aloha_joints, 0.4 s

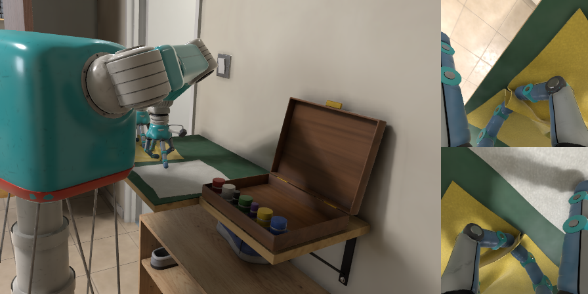R joints 101 5 -111 62 -63 59 99, 462 50 3, -1 0 -100, -85 52 0, 0, tips 0 -10 113, 89 0 115, 0 3 108, -89 0 114. L joints 75 42 -82 69 -90 76 10, 556 242 3, -1 1 -100, 86 -51 -2, 0, tips 0 10 113, 92 0 113, 0 -3 108, -92 0 113. Torso joints 480. Base. Camera -451 -780 427, 81 52 -29, 56 -83 8
[1.318, 0.741, -1.427, 1.201, -1.578, 1.321, 0.179, 0.00, 0.000, 0.010, 0.113, 0.092, 0.000, 0.113, 0.000, -0.003, 0.108, -0.092, 0.000, 0.113, 1.764, 0.089, -1.930, 1.085, -1.100, 1.036, 1.720, 0.00, 0.000, -0.010, 0.113, 0.089, 0.000, 0.115, 0.000, 0.003, 0.108, -0.089, 0.000, 0.114, 0.480, 0.000, 0.000, 0.000]

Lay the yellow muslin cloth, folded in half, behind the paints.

[1.316, 0.738, -1.429, 1.192, -1.577, 1.323, 0.173, 0.00, 0.000, -0.008, 0.104, 0.086, 0.000, 0.117, 0.000, 0.016, 0.097, -0.085, 0.000, 0.118, 1.762, 0.085, -1.931, 1.078, -1.100, 1.038, 1.718, 0.00, 0.000, 0.008, 0.105, 0.085, 0.000, 0.117, 0.000, -0.016, 0.098, -0.086, 0.000, 0.116, 0.480, 0.000, 0.000, 0.000]
